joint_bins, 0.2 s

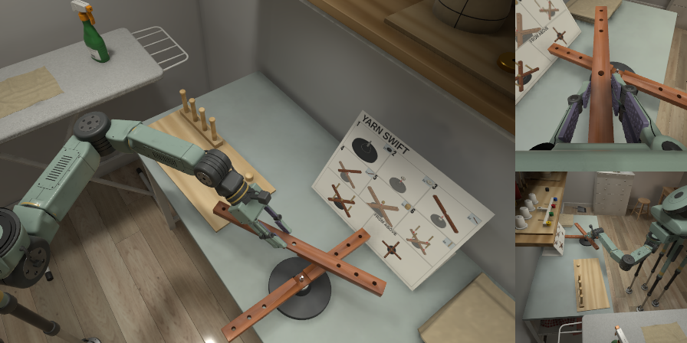R joints -30 93 82 109 86 47 -2, 688 -383 150, 15 -75 -64, -98 -20 0, 33. Torso joints 570. Base. Camera 322 -614 983, 46 39 -80, 65 -76 0

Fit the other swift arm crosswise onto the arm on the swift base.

143 119 122 107 101 142 175 1 128 128 128 128
